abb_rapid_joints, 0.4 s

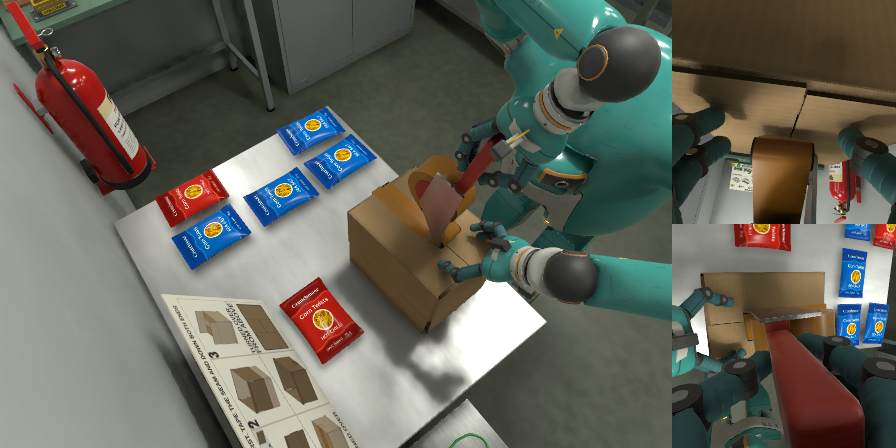R joints 153 25 -94 64 122 -111 149, 423 30 455, 19 -34 -92, 8 -93 36, 15, tips 0 -15 143, 12 17 148, -12 18 147. L joints 131 74 -117 121 -30 29 39, 415 51 232, 2 -71 -70, 99 11 -8, 79, tips 0 48 145, 12 -49 146, -12 -47 147. Torso joints 454. Base. Camera 807 260 987, -26 -45 -86, -82 57 -4
T_ROB_R: MoveAbsJ [153.5,25.1,-93.5,64.4,122.0,-111.0,148.9], vmax, fine, tool0;
T_ROB_R: g_MoveTo 15.3;
T_ROB_R: Set_thumb [0.0,-14.8,143.4];
T_ROB_R: Set_index [11.5,17.3,147.7];
T_ROB_R: Set_middle [-11.5,17.9,147.3];
T_ROB_L: MoveAbsJ [130.6,74.2,-116.7,120.5,-30.3,28.8,39.0], vmax, fine, tool0;
T_ROB_L: g_MoveTo 78.7;
T_ROB_L: Set_thumb [0.0,47.7,145.1];
T_ROB_L: Set_index [11.5,-49.5,146.4];
T_ROB_L: Set_middle [-11.5,-46.7,146.8];
Set_torso [454.2];
Set_base [0.0,0.0,0.0];

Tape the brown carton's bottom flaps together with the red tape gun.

T_ROB_R: MoveAbsJ [153.0,44.9,-91.9,76.9,123.8,-107.6,146.3], vmax, fine, tool0;
T_ROB_R: g_MoveTo 0.7;
T_ROB_R: Set_thumb [0.0,12.6,127.9];
T_ROB_R: Set_index [11.5,-8.0,135.7];
T_ROB_R: Set_middle [-11.5,-10.5,134.2];
T_ROB_L: MoveAbsJ [130.1,73.6,-117.2,120.4,-30.6,28.7,38.9], vmax, fine, tool0;
T_ROB_L: g_MoveTo 76.8;
T_ROB_L: Set_thumb [0.0,47.4,145.4];
T_ROB_L: Set_index [11.5,-46.7,147.0];
T_ROB_L: Set_middle [-11.5,-47.1,146.8];
